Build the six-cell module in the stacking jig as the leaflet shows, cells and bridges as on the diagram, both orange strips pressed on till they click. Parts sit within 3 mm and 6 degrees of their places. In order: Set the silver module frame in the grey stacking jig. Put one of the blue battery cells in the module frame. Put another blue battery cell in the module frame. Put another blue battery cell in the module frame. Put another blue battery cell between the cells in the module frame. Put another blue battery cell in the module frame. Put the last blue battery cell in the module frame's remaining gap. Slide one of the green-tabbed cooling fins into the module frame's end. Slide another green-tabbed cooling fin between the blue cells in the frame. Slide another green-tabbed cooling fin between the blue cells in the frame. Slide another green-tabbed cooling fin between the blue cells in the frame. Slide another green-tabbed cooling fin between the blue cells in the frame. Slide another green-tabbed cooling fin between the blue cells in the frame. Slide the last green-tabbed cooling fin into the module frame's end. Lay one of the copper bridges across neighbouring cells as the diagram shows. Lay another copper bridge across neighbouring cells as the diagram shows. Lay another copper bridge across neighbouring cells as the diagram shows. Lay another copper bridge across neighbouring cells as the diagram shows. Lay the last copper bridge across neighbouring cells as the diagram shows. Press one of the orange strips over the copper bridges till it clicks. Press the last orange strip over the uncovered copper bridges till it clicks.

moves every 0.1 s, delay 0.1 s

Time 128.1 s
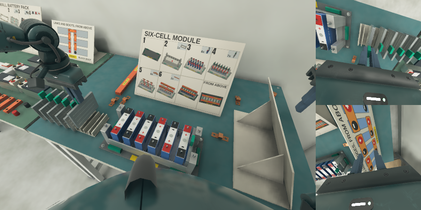C547 R594567308501600501591499459033e634536249 L434583336502600502406501534009e386512278 E495547

L531465489
L535465488
L538470486
L541476485
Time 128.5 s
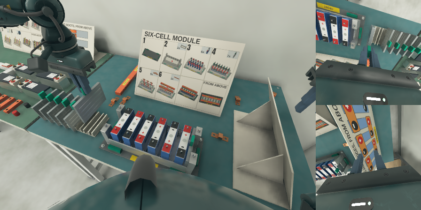C547 R594567308501600501591499459033e634537249 L449568330501600502406501534009e393504280 E495547

L545485484
L548493483e529485513
L549498483500501500500e532486513
L549499482e534489514
